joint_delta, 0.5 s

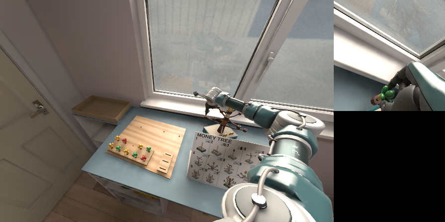R joints 54 80 -63 81 50 -63 71, 512 -607 1097, 1 -1 -100, 51 -86 1, 11, tips 15 29 124, 15 63 126, 6 45 63, -10 42 56, -22 42 51. Torso joints 884. Base. Head -30 40. Camera 126 -50 1616, 66 -38 -64, -50 -87 0

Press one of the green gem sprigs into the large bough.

R489494496490495515506489t501518494i503483494m500500500r500500500l501499500 B500500500
